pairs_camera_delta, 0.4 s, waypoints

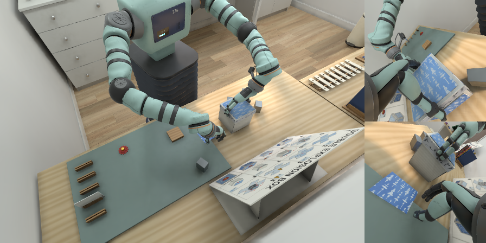R 134 81 814, -3 64 77, 91 -29 28, 36, tips 13 15 105, 18 63 105, 3 64 105. L 244 -58 828, 6 59 80, 87 -42 25, 81, tips 13 23 96, 18 -101 97, 3 -100 98. Base. Camera 740, -7 -59 -80

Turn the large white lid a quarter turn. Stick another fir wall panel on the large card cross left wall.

R: position x=-1 y=+4 z=+13 rotation rx=+0.2 ry=+0.3 rz=-0.3 grip=+1 thumb thumb_x=+0 thumb_y=+0 thumb_z=+0 index index_x=+0 index_y=+0 index_z=+0 middle middle_x=+0 middle_y=+0 middle_z=+0 | L: position x=+0 y=+0 z=+0 grip=-1 thumb thumb_x=+0 thumb_y=+0 thumb_z=+0 index index_x=+0 index_y=+4 index_z=+2 middle middle_x=+0 middle_y=+1 middle_z=+0
